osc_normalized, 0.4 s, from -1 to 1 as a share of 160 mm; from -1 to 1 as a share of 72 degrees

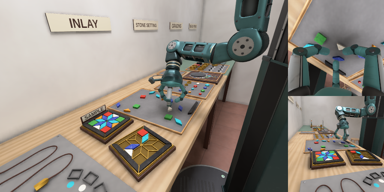R 272 -46 51, 0 1 -100, -7 -100 -1, 37, tips 0 -27 137, 24 14 136, -23 13 136. Base. Camera 226 534 352, 27 -87 -41, -96 -27 -5

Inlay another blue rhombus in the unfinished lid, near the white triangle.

[-0.210, -0.157, -0.121, -0.002, 0.001, -0.149, 0.50, 0.000, 0.000, 0.000, 0.000, 0.000, 0.000, 0.000, 0.000, 0.000, 0.000, 0.000, 0.000]
